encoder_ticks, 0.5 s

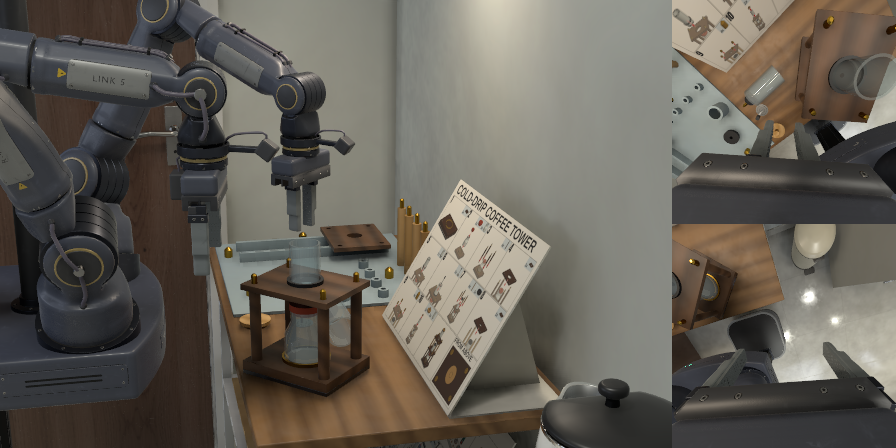R joints -2 -22 -10 119 -24 80 7, 241 -335 293, 0 0 -100, -20 -98 0, 110. L joints -32 34 3 93 -20 67 -1, 424 3 228, 0 0 -100, -71 -70 0, 30. Torso joints 506. Base. Camera 172 -1631 712, 18 94 -28, 98 -19 -1
2031,1798,1932,3407,1777,2960,2131,110,1686,2431,2084,3102,1824,2808,2039,30,506,0,0,2048

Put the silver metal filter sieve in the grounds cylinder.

2031,1798,1932,3407,1776,2960,2131,110,1805,2445,2041,3229,1778,2632,1952,30,506,0,0,2048
